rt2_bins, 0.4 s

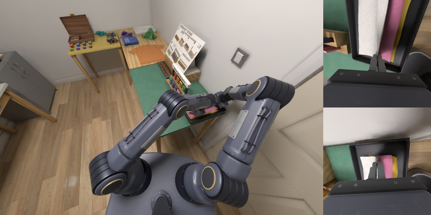R 610 -376 61, 36 2 -93, -85 -41 -34, 3. L 521 -192 62, 31 15 -94, -85 -41 -34, 2. Base. Head 5 55. Camera 46 4 758, 57 5 -82, 9 -100 0

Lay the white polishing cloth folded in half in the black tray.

0 114 121 114 128 128 128 243 114 122 114 128 128 128 255 128 128 128 128 128
